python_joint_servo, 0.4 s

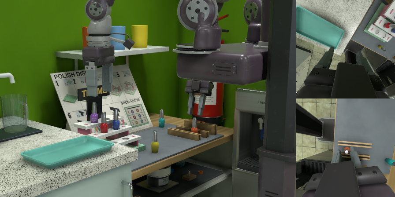R joints 18 32 65 73 42 30 -164, 337 -202 109, -11 39 -91, 97 26 0, 30. L joints 36 0 46 112 1 21 -20, 278 348 277, 0 0 -100, 30 -96 0, 73. Torso joints 853. Base. Camera -646 1193 493, 65 -74 -19, -75 -66 0
right.servo_j([0.322, 0.566, 1.137, 1.272, 0.729, 0.526, -2.856])
right.gripper.move(0.030)
left.servo_j([0.635, 0.000, 0.806, 1.962, 0.010, 0.375, -0.343])
left.gripper.move(0.073)
torso.move(0.853)
base.move(0.000, 0.000, 0.000)

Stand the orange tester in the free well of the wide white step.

right.servo_j([0.315, 0.623, 1.143, 1.220, 0.747, 0.517, -2.869])
